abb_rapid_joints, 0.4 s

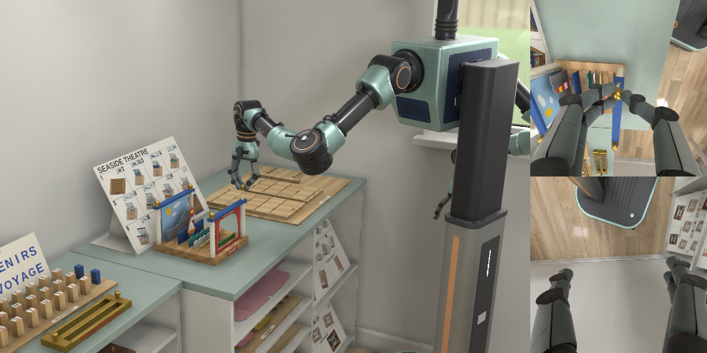R joints -58 6 126 4 -67 -16, 94 -254 -7, 0 0 -100, 94 34 0, 126, tips 0 -75 146, 12 74 147, -12 74 147. L joints 3 55 106 54 -99 31, 431 463 201, 5 4 -100, -95 -32 -6, 6, tips 0 12 145, 12 -12 146, -12 -10 147. Torso joints 841. Base. Camera -1029 1716 882, 70 -64 -32, -68 -74 0
T_ROB_R: MoveAbsJ [-58.2,6.2,125.6,3.6,-67.2,-16.0], vmax, fine, tool0;
T_ROB_R: g_MoveTo 126.1;
T_ROB_R: Set_thumb [0.0,-74.9,145.6];
T_ROB_R: Set_index [11.5,73.7,146.7];
T_ROB_R: Set_middle [-11.5,73.7,146.7];
T_ROB_L: MoveAbsJ [2.9,54.9,105.9,53.6,-99.5,31.4], vmax, fine, tool0;
T_ROB_L: g_MoveTo 5.6;
T_ROB_L: Set_thumb [0.0,11.8,145.0];
T_ROB_L: Set_index [11.5,-11.6,146.1];
T_ROB_L: Set_middle [-11.5,-10.2,146.5];
Set_torso [840.5];
Set_base [0.0,0.0,0.0];

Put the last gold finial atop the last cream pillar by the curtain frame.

T_ROB_R: Set_index [11.5,73.6,146.8];
T_ROB_R: Set_middle [-11.5,73.6,146.8];
T_ROB_L: MoveAbsJ [2.4,53.7,105.0,52.1,-98.7,30.4], vmax, fine, tool0;
T_ROB_L: g_MoveTo 0.0;
T_ROB_L: Set_thumb [0.0,5.1,142.2];
T_ROB_L: Set_index [11.5,-6.6,144.1];
T_ROB_L: Set_middle [-11.5,-4.3,144.4];
